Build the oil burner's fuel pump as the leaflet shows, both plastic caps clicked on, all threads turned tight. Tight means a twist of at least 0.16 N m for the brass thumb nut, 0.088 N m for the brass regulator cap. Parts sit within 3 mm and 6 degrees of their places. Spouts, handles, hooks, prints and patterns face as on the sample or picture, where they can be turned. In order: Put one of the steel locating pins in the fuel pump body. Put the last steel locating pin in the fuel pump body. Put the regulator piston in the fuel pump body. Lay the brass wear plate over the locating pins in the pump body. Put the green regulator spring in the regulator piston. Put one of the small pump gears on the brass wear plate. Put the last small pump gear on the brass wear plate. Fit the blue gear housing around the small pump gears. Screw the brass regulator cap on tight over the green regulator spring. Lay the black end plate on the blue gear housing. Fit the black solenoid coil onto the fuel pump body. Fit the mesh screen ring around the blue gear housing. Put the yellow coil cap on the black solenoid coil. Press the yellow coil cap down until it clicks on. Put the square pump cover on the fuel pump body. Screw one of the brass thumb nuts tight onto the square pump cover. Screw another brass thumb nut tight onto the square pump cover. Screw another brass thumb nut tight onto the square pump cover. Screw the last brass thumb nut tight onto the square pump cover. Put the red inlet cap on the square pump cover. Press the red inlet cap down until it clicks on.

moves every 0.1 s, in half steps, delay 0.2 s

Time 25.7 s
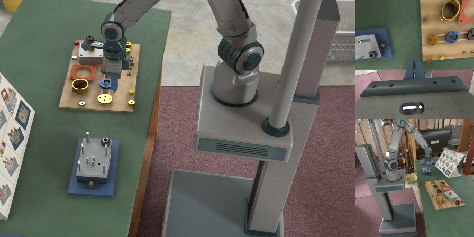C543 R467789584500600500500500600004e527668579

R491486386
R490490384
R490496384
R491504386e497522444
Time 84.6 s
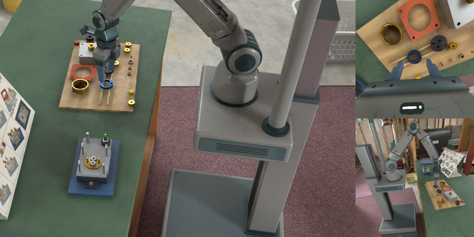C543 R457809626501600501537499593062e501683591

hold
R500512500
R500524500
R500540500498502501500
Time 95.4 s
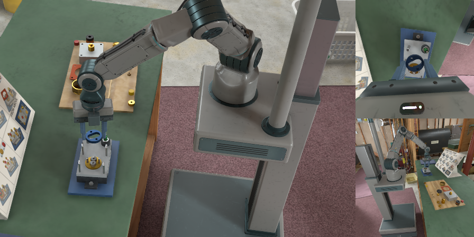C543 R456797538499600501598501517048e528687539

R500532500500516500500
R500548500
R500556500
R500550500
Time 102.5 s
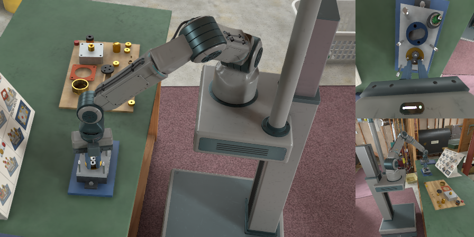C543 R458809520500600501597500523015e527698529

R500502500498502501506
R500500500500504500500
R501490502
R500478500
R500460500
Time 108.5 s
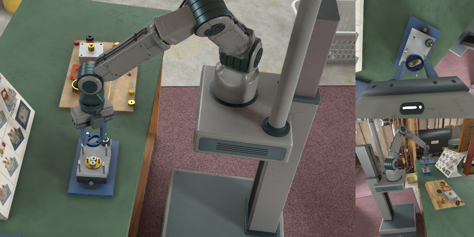C543 R457794530500600500586500551048e529686540

R502516482501460502500
R500520483501462502500
R500520489500462500500
R501522491500462500500
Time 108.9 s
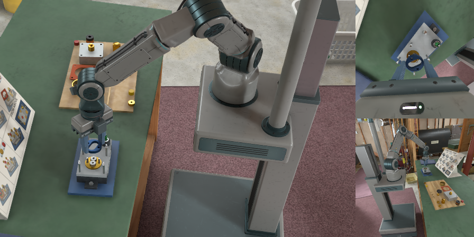C543 R458796526500600500569500573048e528686540

R500522494500462500500
R501522496500466500500
R500516500500474500500
R500510500498486501500
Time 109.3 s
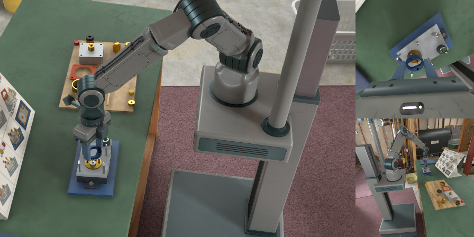C543 R458800524500600500547500588048e525687540

R500506500498494501500
R500502500500498500500
hold
hold
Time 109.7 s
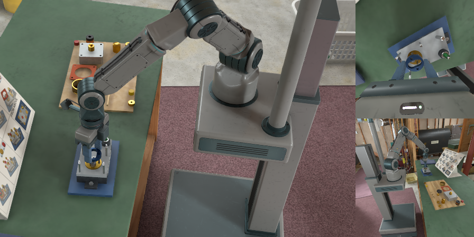C543 R457802524500600500538501592048e524688541

R501502502
R501506502
R498512501
R498514501499500498500
R498514501
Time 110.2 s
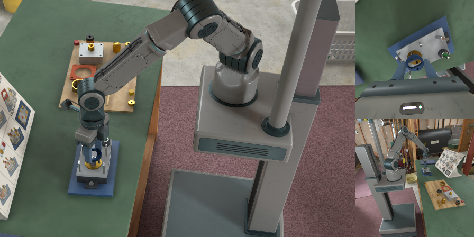C543 R458802524500600500538500592048e524688541

R500516500
R502522499
R500526500
R501524502
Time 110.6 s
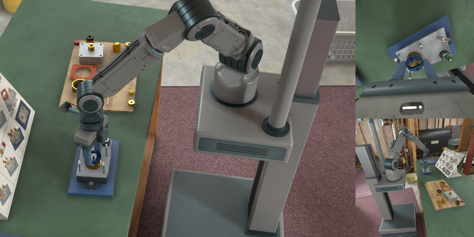C543 R457804524501600500538500592048e522689540

R501518502
hold
hold
hold
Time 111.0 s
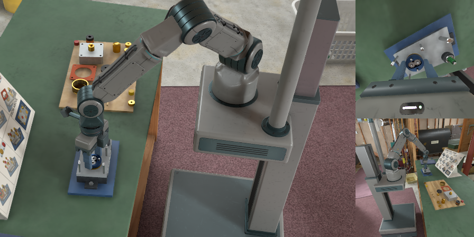C543 R457809524501600500538500592048e520691539

R500502500500500500507
hold
hold
hold
R500496500
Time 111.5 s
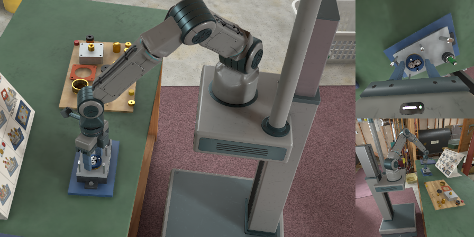C543 R458809524501600500538500592055e520692539

R500484500
R499462504500494500500
R500438511500484500500e527464522
R500426530500474500497
R501428555500468500500
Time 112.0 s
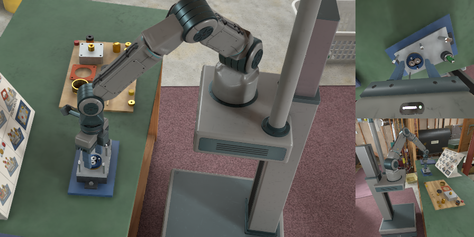C543 R458806524501600500537500593055e522690541

R501442580500464500500
R501456596500462500497
R503470601500462500500
R501480604500462500497
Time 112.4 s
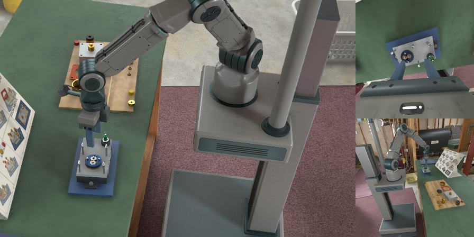C543 R458791534500600500517500599052e526680550

R502488606500462500500
R500494606501462502497
R502498606501460502500
R502500606502460499500e498486548
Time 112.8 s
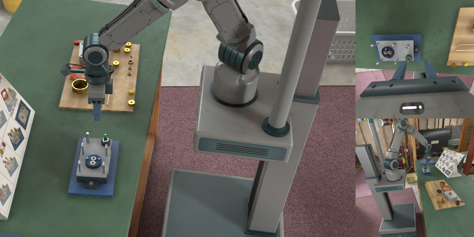C543 R458786555500600499490501599046e526673564

R501502608502462499500e495490544
R500506606500462500500e491492546
R502510606500462500500
R503510607500462500500
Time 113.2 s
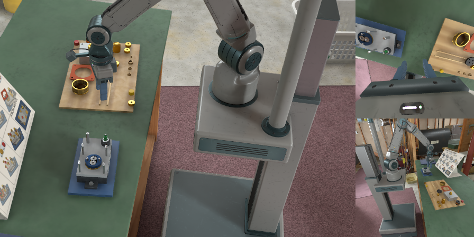C543 R458785577500600500463500593043e525670574

R500512606501462502500
R500514606501460502500
R502516606500460500500
R502516606500462500500
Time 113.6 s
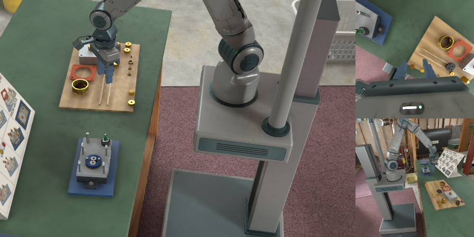C543 R459787598500600499440501580043e522669585

R500516606501462502500
R502518606503462501500
R501520604502460499500
R500522604500460500500e476518551
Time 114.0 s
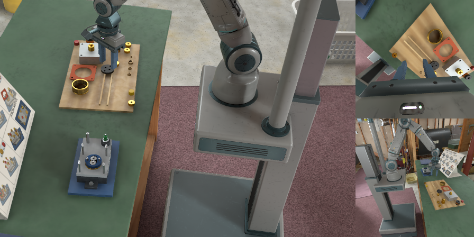C543 R459790620500600499420501560043e517671595

R500522604500462500500
R501522604501462502500
R501524604501462502500
R502526606501462502500
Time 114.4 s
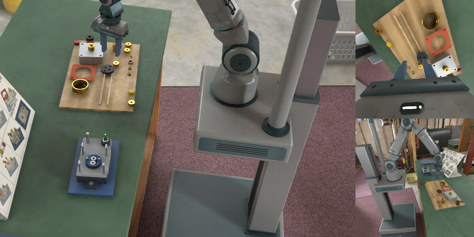C543 R459794641501600499407501536043e512675606

R501528604500462500500
R500528600500462500500
R501528591500464500500
R502526576501470502500
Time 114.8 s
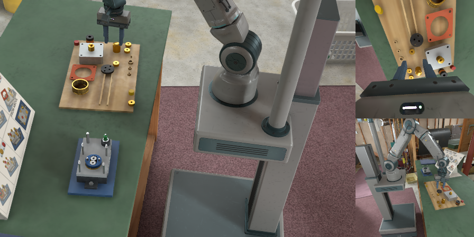C543 R460798660500600500401500514043e508680621

R501524555503478501500
R500520536503486501500e492516520
R499514520500492500500
R501508508500496500500
